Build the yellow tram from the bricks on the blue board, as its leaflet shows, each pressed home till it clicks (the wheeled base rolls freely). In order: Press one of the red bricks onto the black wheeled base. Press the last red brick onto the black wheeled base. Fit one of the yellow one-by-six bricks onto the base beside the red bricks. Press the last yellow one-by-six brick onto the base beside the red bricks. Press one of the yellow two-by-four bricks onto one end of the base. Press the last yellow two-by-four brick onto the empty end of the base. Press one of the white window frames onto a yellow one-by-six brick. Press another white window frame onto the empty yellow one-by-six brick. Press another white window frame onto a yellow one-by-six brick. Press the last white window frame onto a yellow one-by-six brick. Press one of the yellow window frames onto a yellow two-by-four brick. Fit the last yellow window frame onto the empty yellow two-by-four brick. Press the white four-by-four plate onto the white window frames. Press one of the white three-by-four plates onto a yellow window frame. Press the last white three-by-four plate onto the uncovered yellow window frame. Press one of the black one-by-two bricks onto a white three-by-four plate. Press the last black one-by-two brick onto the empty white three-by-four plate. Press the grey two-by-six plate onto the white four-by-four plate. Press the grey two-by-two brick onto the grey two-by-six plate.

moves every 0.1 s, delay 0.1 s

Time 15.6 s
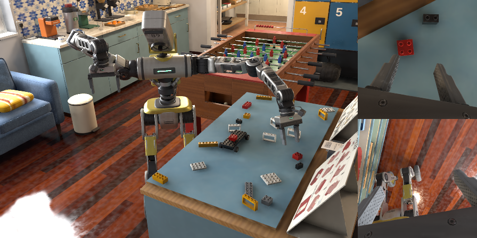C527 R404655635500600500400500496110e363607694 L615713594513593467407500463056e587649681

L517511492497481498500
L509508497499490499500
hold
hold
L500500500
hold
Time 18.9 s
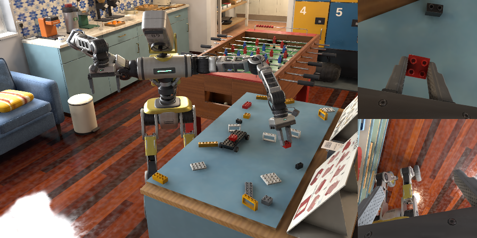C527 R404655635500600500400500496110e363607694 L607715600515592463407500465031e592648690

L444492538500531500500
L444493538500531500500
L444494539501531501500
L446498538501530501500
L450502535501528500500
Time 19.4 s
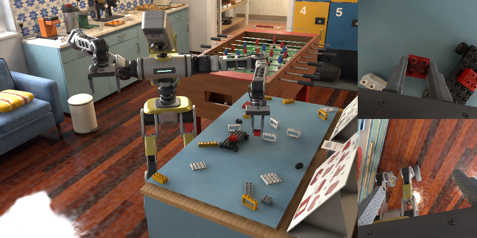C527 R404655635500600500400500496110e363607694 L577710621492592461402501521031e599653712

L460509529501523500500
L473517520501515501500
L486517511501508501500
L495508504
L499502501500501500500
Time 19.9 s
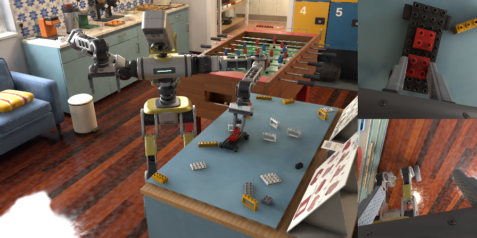C527 R404655635500600500400500496110e363607694 L558715634479592467416500554031e599656718

hold
hold
hold
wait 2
L496501495
L494503492
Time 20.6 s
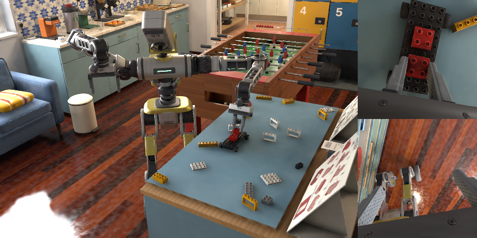C527 R404655635500600500400500496110e363607694 L558716634479592467416500555031e599656718

L495504494
L498504497
L500503498
L500503499
L500503500
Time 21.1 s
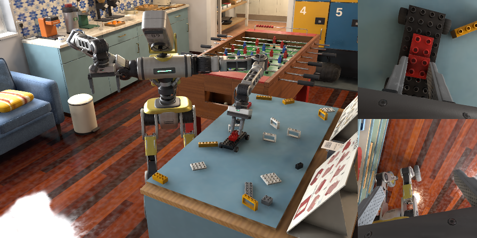C527 R404655635500600500400500496110e363607694 L556718632479592467416500555031e599655714

L500503500
L500504500
L500506500
L500509500
L500511500
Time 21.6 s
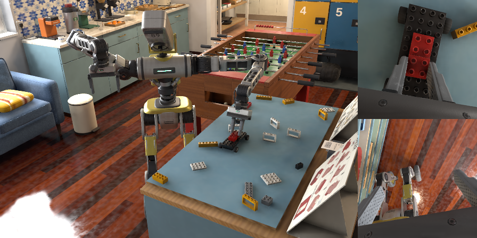C527 R404655635500600500400500496110e363607694 L556719632479592466416501555031e599655714

hold
L501509502
hold
hold
hold
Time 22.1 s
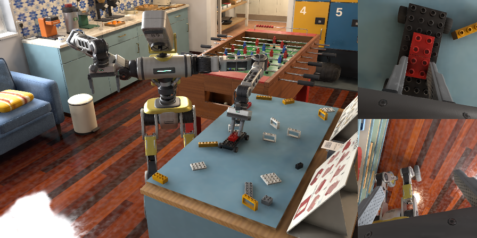C527 R404655635500600500400500496110e363607694 L556719631478592466416500555031e599655713

L501505502
L501502502
L501501501
L500501501501500500510
L500500501501500500508
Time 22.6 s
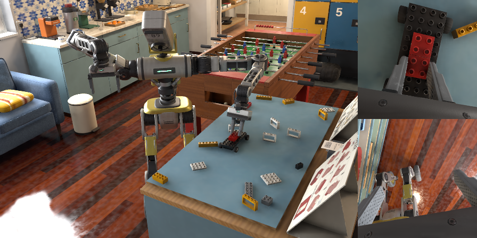C527 R404655635500600500400500496110e363607694 L556719632479592467416500555031e599655714

L500500500
hold
hold
hold
L502487503
L506474508
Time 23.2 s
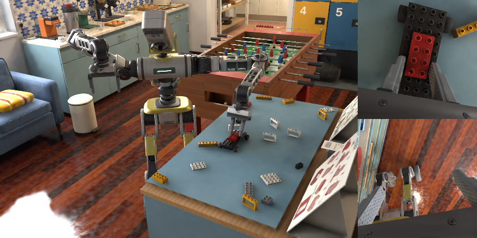C527 R404655635500600500400500496110e363607694 L556719632479592468416500555039e599655713

L517475522502500498500
L527483536505500497540
L534492545506501497540e496521546
L538500549506501496540e492524549
L538505551506501496531e487525546
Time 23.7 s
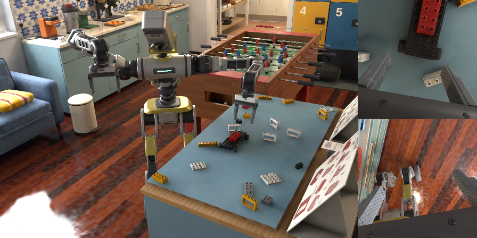C527 R404655635500600500400500496110e363607694 L569709649482595473417500555092e598661730

L538507552507501496500
L539508551507501496500
L540508551507501495500e482510537
L539507552506501495500e480509534
L539507552506501496500e480506531
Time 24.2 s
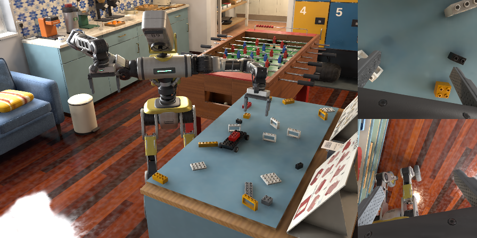C527 R404656635500600500400500496110e363607694 L591712677490598484418500557110e590671754

L540508551507501496500e482501527
L540508551507501495500e484488526
L539507550507501495500
L536506548506501496500
L529505538504501497500
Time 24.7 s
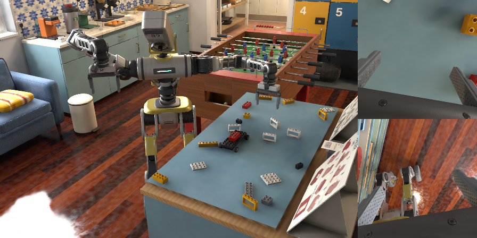C527 R404655635500600500400500496110e363607694 L612716705497600496419500558110e580669769

L521504527503501497500
L511502514502500498500e497500503
L503500504e500503499
hold
hold
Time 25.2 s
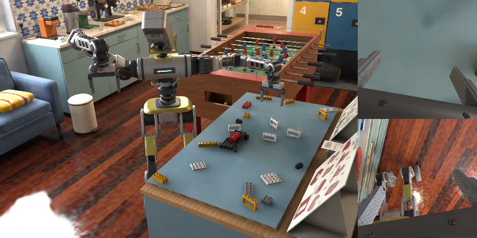C527 R404655635500600500400500496110e363607694 L620717715500600500419500559110e577668773

L500500500 B500500501
B500500510
B500500526
R501500500 B500500543
L500501501 B500500555
R501500499 B500500561
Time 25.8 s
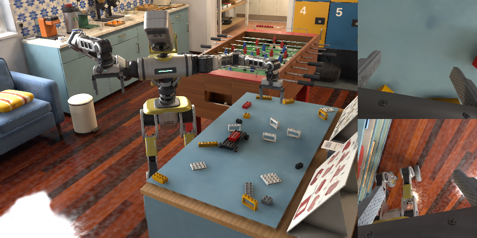C527 R411655630500600500401500489110e366607686 L620717726500600500415500553110e574668781

L500500501 B500500561
B500500555
B500500543
B500500528
R499500500 L500500499
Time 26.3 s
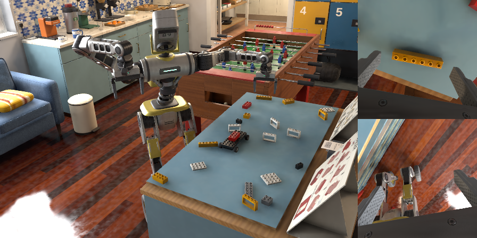C527 R435655620500600500405500468110e378606665 L618717759500600499406500534110e560668802

R498500501 L500500498
hold
R500500500
hold
hold
hold
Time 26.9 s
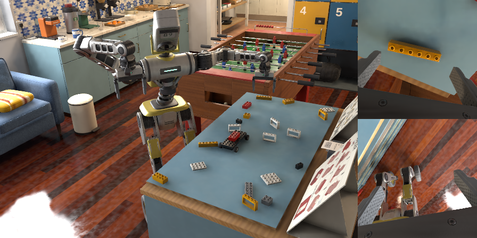C527 R436655620500600500406500466110e379607664 L618717761500600500405500532110e560668804

L501511497500501500500
L503521494
L503523495500501500500
L501520497e503506497
L500513499e500505499
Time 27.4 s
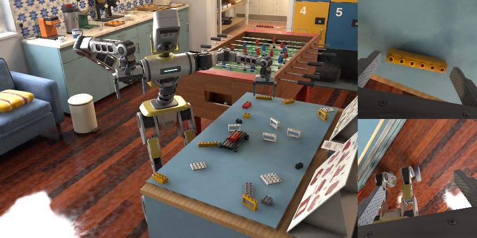C527 R436655620500600500406500466110e379607664 L619726759500600500406500533110e561669803

L500506500e500503499
hold
hold
L500500500
L500500500500500500460
L500500500500500500460
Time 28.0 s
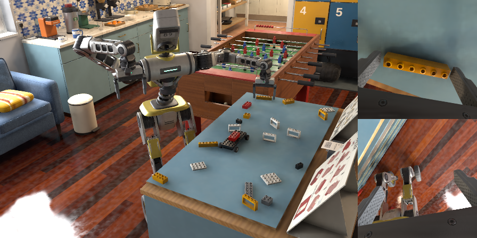C527 R436655620500600500406500466110e379606664 L619728759500600500406500533110e561670803

L500500500500500500460
L500500500500500500490
L500500500500500500490
L500500500500500500490
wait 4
L498487494500499500500
L494474486500496500500
L488473471500492501500e510497495
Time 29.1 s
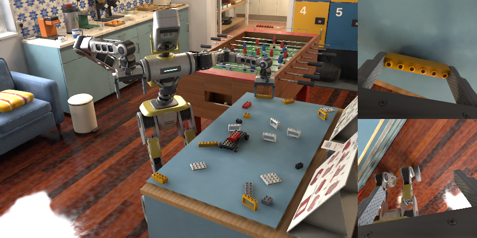C527 R436655620500600500406500466110e379606664 L618724757500600500405501532095e561670803

L483479456500488501500e518501489
L480486446500485500500e524498485
L478491442500484500500e528497481
L476495441500483500500e533496473
L476496440499483501500e535493468
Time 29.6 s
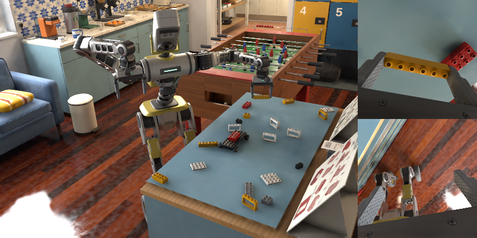C527 R436655620500600500406500466110e379607664 L607715731500600500400500507095e572668796

L477496440499483501500e536490462
L477496440499483500500
L477497441499483500500
L477497441500483500500
L477497441500482500500
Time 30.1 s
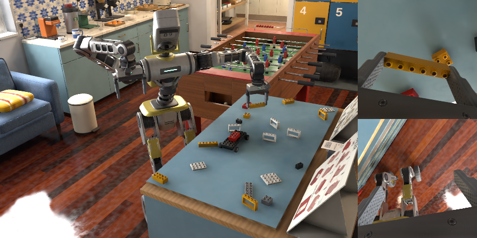C527 R436655620500600500406500466110e379607664 L594713698500600500403500475095e591661773

L476497440499483500500
L477496440499483500500
L477496441499483501500e504481436
L477496441499483500500
L477496440499483500500
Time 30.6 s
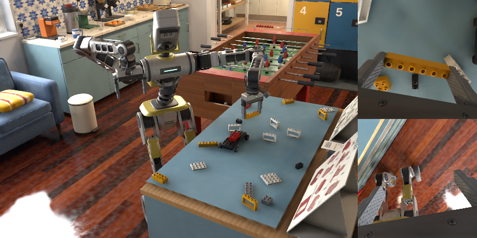C527 R436655620500600500406500466110e379606664 L581712665500600500416500445095e600650738

L476497440499483500500
L477497441499484500500
L478499443500484500500
L480501448500485500500
L485506459499489500500
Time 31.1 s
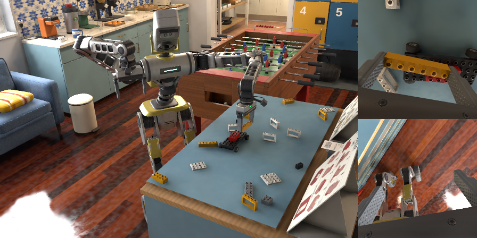C527 R436655620500600500406500466110e379606664 L568710632500600501438500422095e590646704

L490509473499493500500
L496506487499496500500
L500502496
L501500500
hold
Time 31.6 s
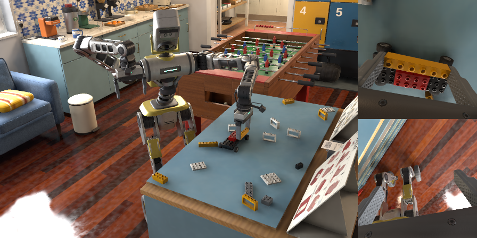C527 R436655620500600500406500466110e379606664 L564713622500600499446499416095e583648692

hold
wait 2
L492508506
L484515510e502500503
L488513508
L495506504
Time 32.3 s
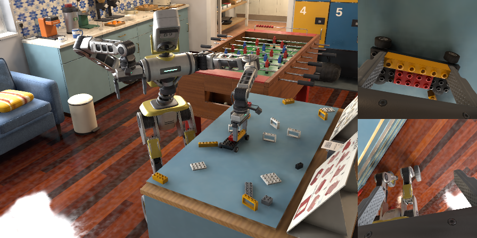C527 R436655620500600500406500466110e379607664 L560717625500600499445500416095e583648692

L499504501
L500503500
L500503500
L500503500
L500505500
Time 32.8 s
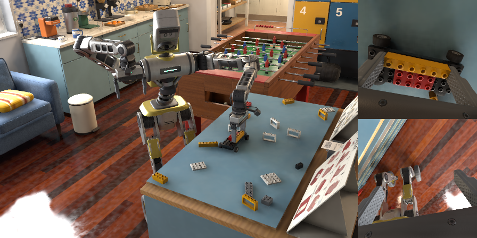C527 R436655620500600500406500466110e379607664 L559719626500600500445499416095e583649692

L500507500
L500510500
L501513501
L501513501501500500500
hold
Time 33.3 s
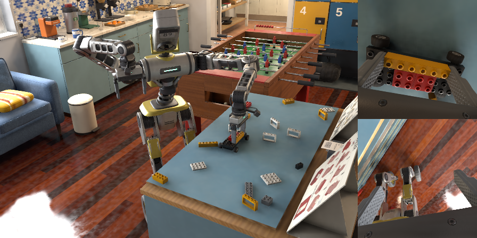C527 R436655620500600500406500466110e379606664 L559720625500600499445499416095e583650692

hold
hold
L501506502
L502502502
L501500501
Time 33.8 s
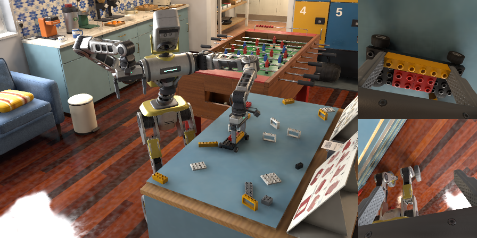C527 R436656620500600500406500466110e379607664 L559720626500600500446500416095e583650692

L501500500500500500510
L500500500500500500508
hold
hold
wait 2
L500487500
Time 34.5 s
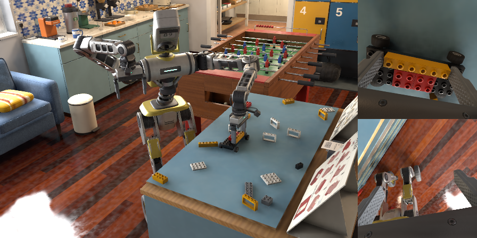C527 R436655620500600500406500466110e379607664 L559720626500600500445500416103e583650692

L496475500500498500500
L481473500500492500500
L465478500500485500460
L452490499500479500460
L445503500500476500460
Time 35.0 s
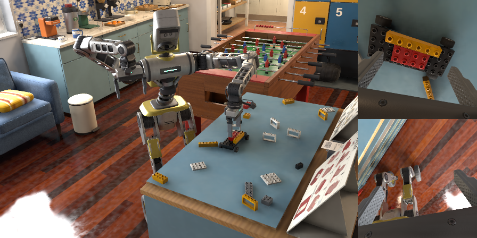C527 R436655620500600500406500466110e379607664 L551710626500600499456500410101e581644691

L446511500500476500470
L451514500500478500500
L463516500500484501500e480502483
L477515500500490501500
L490509499500495501500
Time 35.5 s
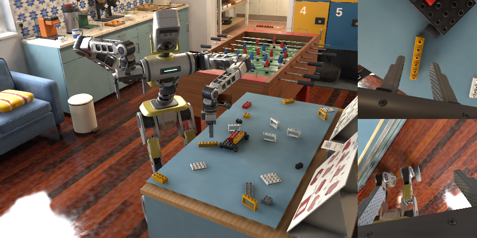C527 R436656620500600500406500466110e379607664 L524715626500600500495500400040e570644680

hold
L501500500500500500500
hold
L500501500
L500511500
L500521500
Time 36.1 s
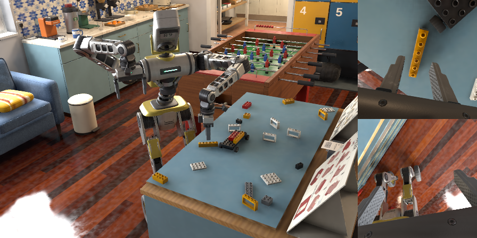C527 R436655620500600500406500466110e379607664 L522717626500600500499500400040e568645679

L501523500
L501520500
L500514500
L500506500
L500502500
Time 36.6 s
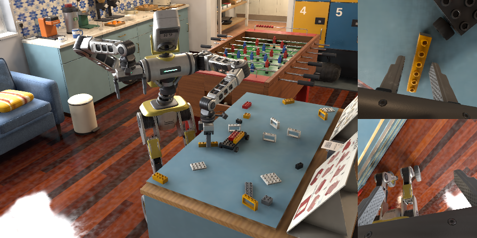C527 R436655620500600500406500466110e379607664 L522728626500600500499500400040e567651677

hold
L500500500500499500460
hold
hold
hold
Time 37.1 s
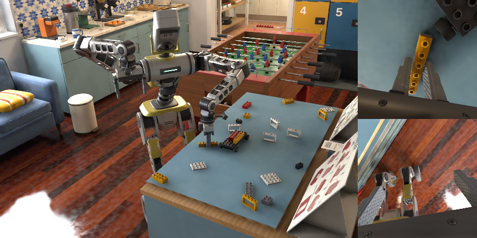C527 R436655620500600500406500466110e379607664 L522728626500600500500500400015e567651677

hold
hold
L500485500
L501470500
L509463502500501500500
L520463505
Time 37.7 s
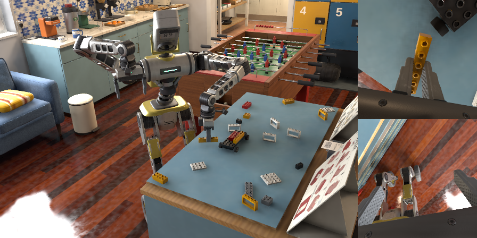C527 R436655620500600500406500466110e379607664 L522720626500600500500500400015e568647678

L537472508501502500500
L551485512501504500500
L558495513500504500500
L561500514500504500500
L561502514500503499500
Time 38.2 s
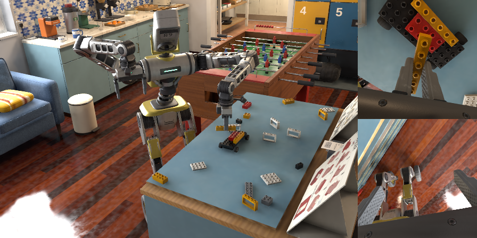C527 R436655620500600500406500466110e379607664 L547709631500600500494500400015e581643692

L561504514500503499500e520502531
L561504514500504500500
L561503513500504500500
L561504514500504499500
L561504514500504499500
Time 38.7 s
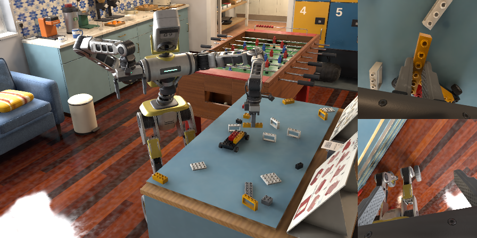C527 R436655620500600500406500466110e379607664 L581711639500600500487500401015e592645708

L559503513500503500500
L556503513500503500500
L546503510500503499500
L533502507500502499500
L516500503
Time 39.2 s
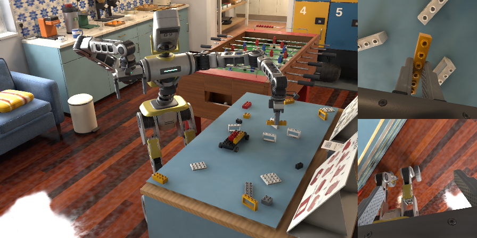C527 R436655620500600500406500466110e379607664 L611713646500600500482500402015e596649716

L504500501
hold
hold
L500500500500501500500
hold
